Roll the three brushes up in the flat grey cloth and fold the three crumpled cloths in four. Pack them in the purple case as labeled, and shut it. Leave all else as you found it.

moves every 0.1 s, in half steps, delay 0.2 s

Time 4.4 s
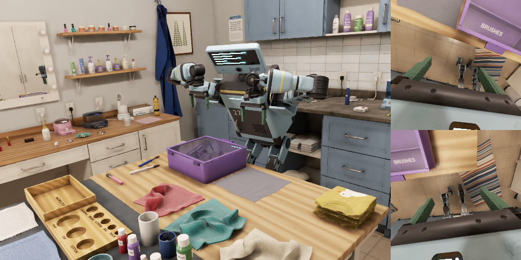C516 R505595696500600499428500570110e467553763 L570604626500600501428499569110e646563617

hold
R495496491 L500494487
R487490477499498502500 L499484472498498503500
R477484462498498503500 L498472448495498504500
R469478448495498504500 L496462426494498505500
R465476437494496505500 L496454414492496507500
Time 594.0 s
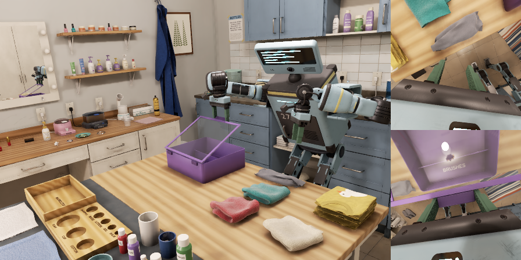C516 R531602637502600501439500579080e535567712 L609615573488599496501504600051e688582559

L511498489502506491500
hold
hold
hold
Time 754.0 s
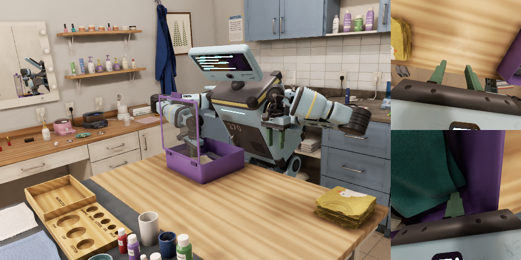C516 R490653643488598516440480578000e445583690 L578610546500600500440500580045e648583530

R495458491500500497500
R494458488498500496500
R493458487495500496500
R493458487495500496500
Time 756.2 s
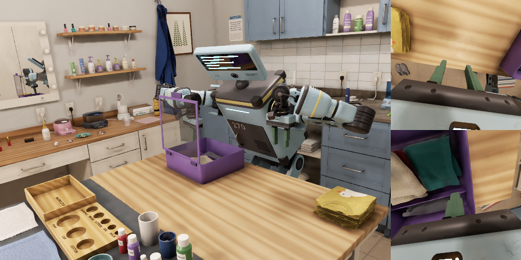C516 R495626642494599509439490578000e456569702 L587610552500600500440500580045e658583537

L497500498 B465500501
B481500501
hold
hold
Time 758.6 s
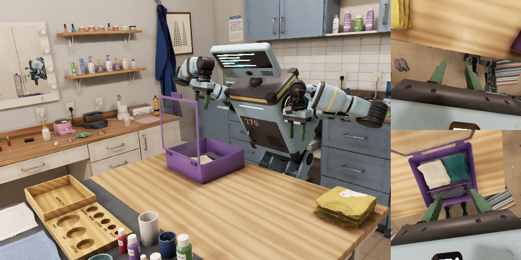C516 R505577628481598490439496579073e486545700 L605610566500600500439500579045e676583551

R486420456489500507511e538462474
R486420456489500507500
R487420457492500507505
R490436464494500505500
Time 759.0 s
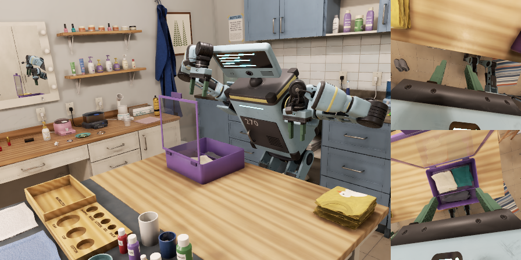C516 R502561620477596485439498579095e491539696 L605610566500600500439500579045e676583551

R492454474494500505500
R494478488
R497492498
hold
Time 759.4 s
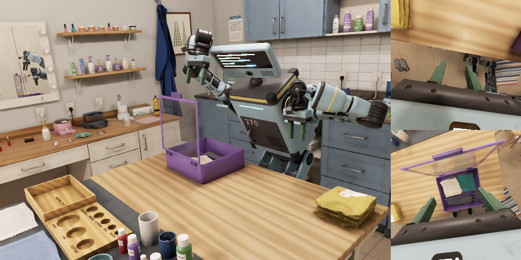C516 R500547612474594480439500579100e499534689 L606610565500600500439500579045e676583551

hold
hold
R490502490499500502500
R476506479
R462510468498498503500
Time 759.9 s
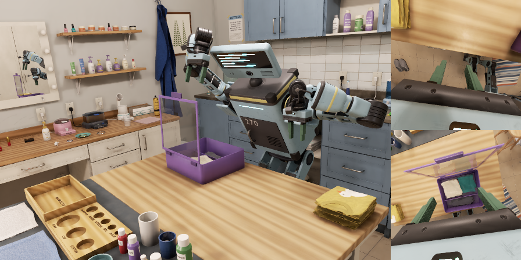C516 R500546612473594479439500579100e500533689 L606610566500600500439500579045e676583551

R449510461496500505500
R446510458495500506500
R447510457495500506500
R446510456495500506500
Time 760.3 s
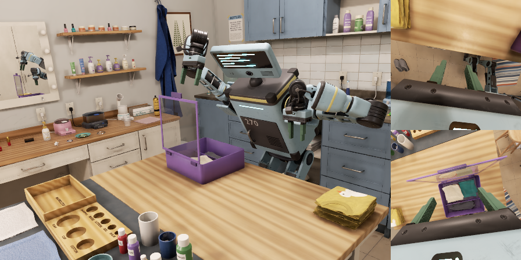C516 R492548606471593478439500579100e501535685 L606610566500600500439500579045e676583551

R447510457495500506500
R459508465
R470506477498500503500
R483504487
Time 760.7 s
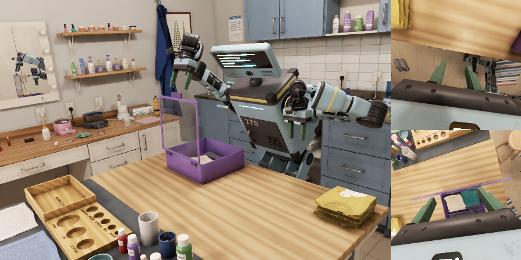C516 R479550596467591474439500579100e504539676 L605610566500600500439500579045e676583551

hold
hold
hold
hold
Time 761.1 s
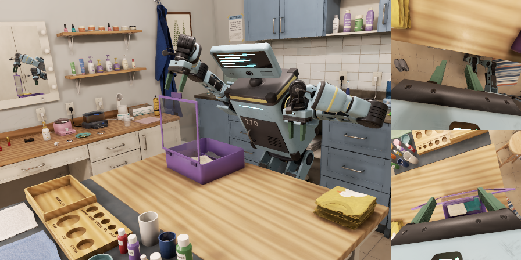C516 R476551593466590474439500579100e505540674 L605610566500600500439500579045e676583551

R502504501
R502510504
R504516505
R505520506
R507522508
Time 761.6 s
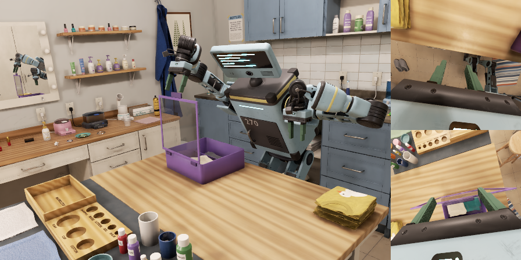C516 R477552594466590474439500579100e504540675 L606610566500600500439500579045e676583551

R507522508
R505518506
R502514504
R502508501
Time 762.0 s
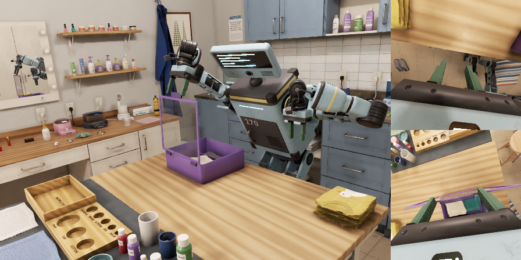C516 R478557595466590473439500579100e499541679 L606610566500600500439500579045e676583551

hold
hold
hold
R500500500500500500488
hold
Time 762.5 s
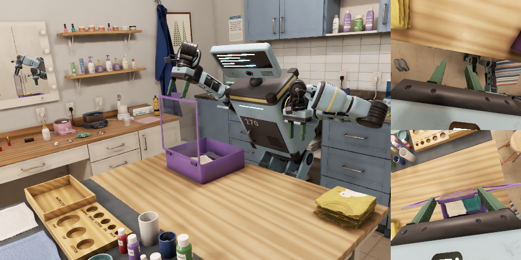C516 R478558596466590474439500579100e498542680 L606610566500600500439500579045e676583551

hold
hold
R499500502500500500493
hold
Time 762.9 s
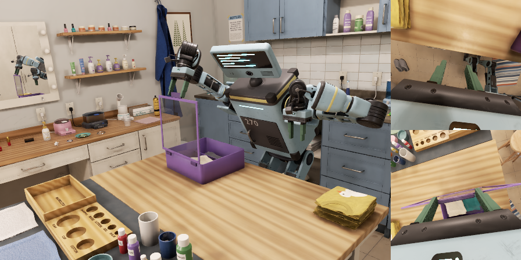C516 R478558596466590474439500579088e498542680 L606610566500600500439500579045e676583551

R500500500
hold
R500500500500500500494
hold
hold
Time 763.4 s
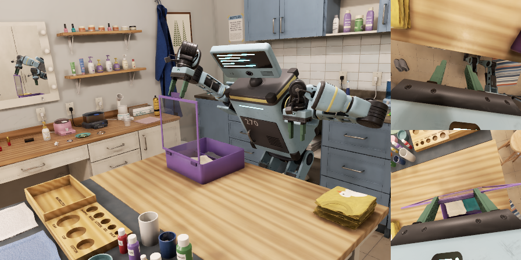C516 R478558596466590474439500579081e498542680 L606610566500600500439500579045e676583551

hold
R500500500500500500490
R500500500500500500490
R500500500500500500490
hold
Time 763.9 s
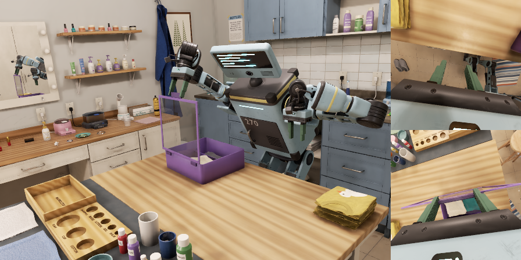C516 R478558596466590473439500579080e498542680 L606610566500600500439500579045e676583551

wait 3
R506500505
R513500513501500498500
R524502521504500495500
R530504526505500494500
R532506527505500494500e493492519
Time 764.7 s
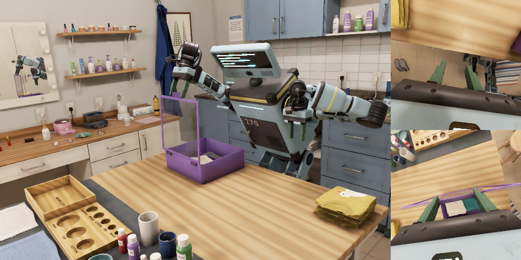C516 R480558597466590473439500579080e497542681 L606610565500600500439500579045e676583551

R532506527505500494500
R532508527506500492500
R530508526506500492500
R530510526506500492500
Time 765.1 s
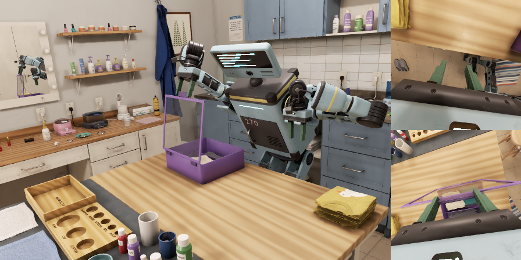C516 R487559602469592476439500579080e495541685 L606610566500600500439500579045e676583551

R530510526505500494500
R532512527505500494500
R530514526505500494500
R530514526505500494500
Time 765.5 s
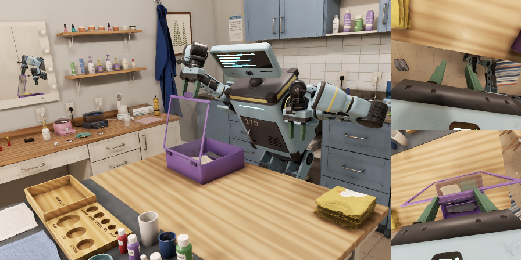C516 R494561608473594478439500579080e493541689 L606610565500600500439500579045e676583551

R529514525506500492500
R529516525506500492500
R529518525505500494500
R529518525505500494500
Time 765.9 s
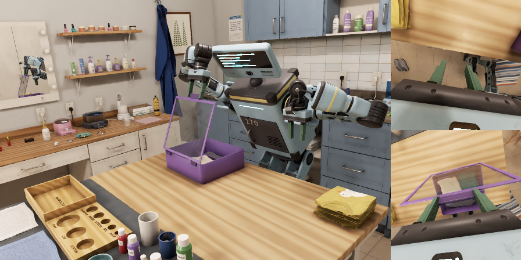C516 R500565613476595481439500579080e492541691 L606610565500600500439500579045e676583551

R529520525506500492500
R527520524506500492500e494502511
R526520522505500494500
R521518519505500494500
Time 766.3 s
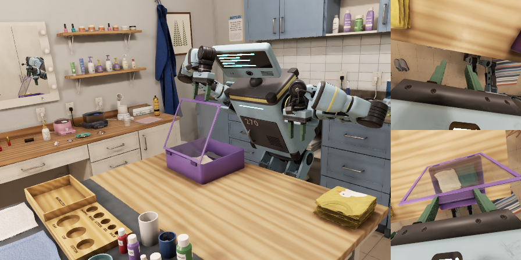C516 R507569618480597484439500579080e490543693 L606610565500600500439500579045e676583551

R515512514
R508506509
hold
hold
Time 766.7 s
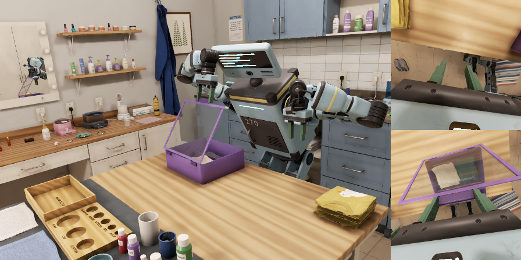C516 R511572621482597486439500579080e489543695 L606610565500600500439500579045e676583551

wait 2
R505504506504500495500
R511510511505500494500
R519516517505500494500
R524522521508500493500
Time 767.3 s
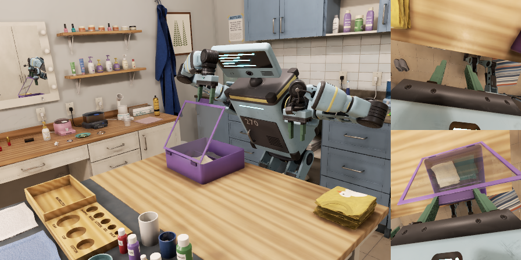C516 R512573622484598487439500579080e489543695 L606610565500600500439500579045e676583551

R526524522508500493500
R526526522506500492500
R525526520505500494500
R525528520506500495500
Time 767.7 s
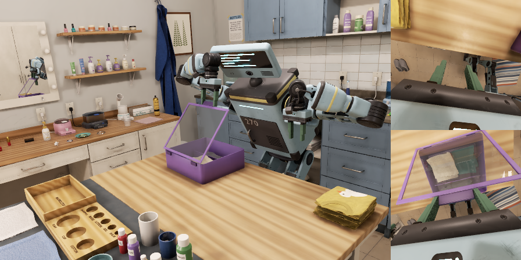C516 R517578626488599490439500579080e487545696 L605610565500600500439500579045e676583551

R525528520508500493500e496506502
R525530520506500492500
R524530518505500494500
R522532517506500495500
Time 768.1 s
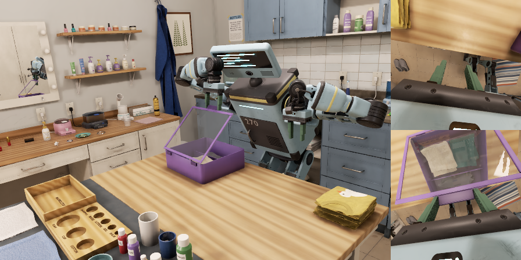C516 R523585630492600494439500579080e485548697 L605610566500600500439500579045e676583551

R521532516508500493500
R521534516508500493500
R521534516508500493500
R519534515506500495500
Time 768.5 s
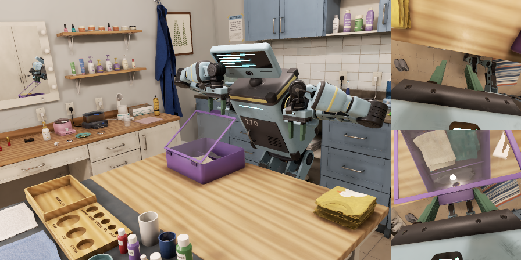C516 R526591633496600496439500579080e484550697 L605610566500600500439500579045e676583551

R519534515506500495500
R517534513e496508499
R514528511504500495500
R509520507
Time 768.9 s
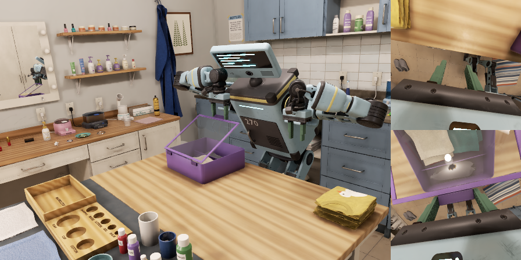C516 R530599636499600499439500579080e482554696 L605610566500600500439500579045e676583551

R506510505
hold
R502500501
hold
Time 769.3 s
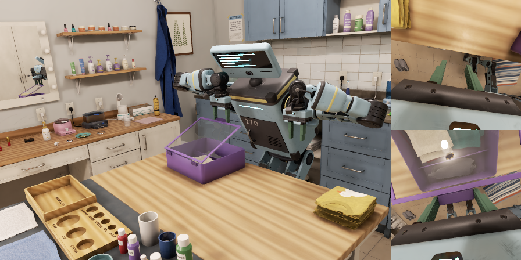C516 R532602637500600500439500579080e482555696 L605610566500600500439500579045e676583551

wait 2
R503504502504500498500
R505512504
R508522506
R509528507
R509532507
